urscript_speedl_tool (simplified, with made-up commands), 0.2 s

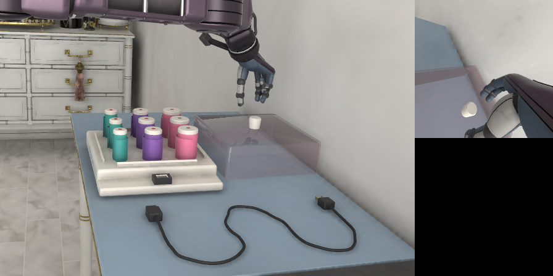R 116 273 1187, 1 100 -2, 68 0 73, 56, tips 13 5 105, 20 73 105, 5 73 105, -8 34 55, -18 33 50. Base. Camera 418, 2 30 95, 100 -7 0

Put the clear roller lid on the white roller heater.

speedl(in_tool([-0.009, 0.064, 0.038, -0.01, 0.04, 0.06]), a=5)
rq_move(79)
set_thumb([0.000, 0.000, 0.000])
set_index([0.000, 0.000, 0.000])
set_middle([0.000, 0.000, 0.000])
set_ring([0.000, 0.000, 0.000])
set_little([0.000, 0.000, 0.000])
set_base([0.000, 0.000, 0.00])
